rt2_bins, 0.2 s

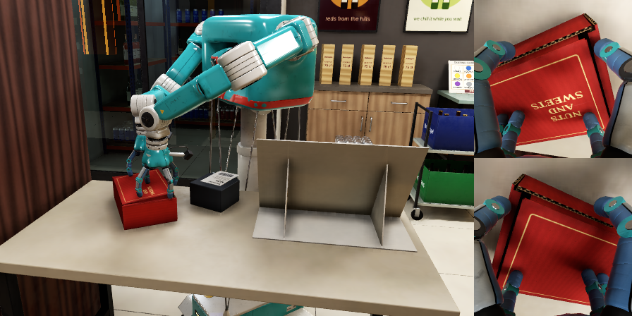R 437 53 93, 0 8 -100, 50 86 7, 102, tips 0 -58 123, 57 0 123, 0 57 123, -60 0 123. L 459 183 92, -1 -8 -100, -21 97 -8, 101, tips 0 58 123, 54 0 123, 0 -57 123, -60 0 123. Base. Camera 837 1210 535, -51 -80 -31, -85 53 1

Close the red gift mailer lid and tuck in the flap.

0 125 128 126 126 141 129 51 128 128 128 128 128 128 128 128 128 128 128 128 125 128 126 134 141 127 51 128 128 128 129 128 128 128 127 128 128 128 128 128 128 128
